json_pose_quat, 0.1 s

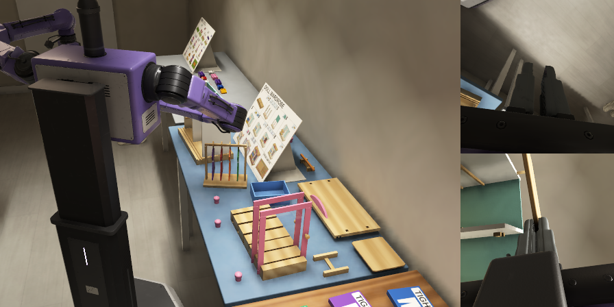R 506 -88 309, 97 -23 -7, 7 1 100, 5. L 441 370 347, 0 -1 -100, 50 87 0, 14. Base. Camera -1115 -758 962, 84 24 -49, 28 -96 1
{"right": {"position": [0.506, -0.088, 0.309], "rotation": [0.540, 0.566, 0.461, 0.418], "gripper": 0.005}, "left": {"position": [0.441, 0.370, 0.347], "rotation": [0.001, 0.260, 0.966, -0.003], "gripper": 0.014}, "base": [0.000, 0.000, 0.000]}

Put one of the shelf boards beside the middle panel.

{"right": {"position": [0.490, -0.015, 0.269], "rotation": [0.562, 0.579, 0.428, 0.408], "gripper": 0.004}, "left": {"position": [0.440, 0.370, 0.348]}, "base": [0.000, 0.000, -0.001]}
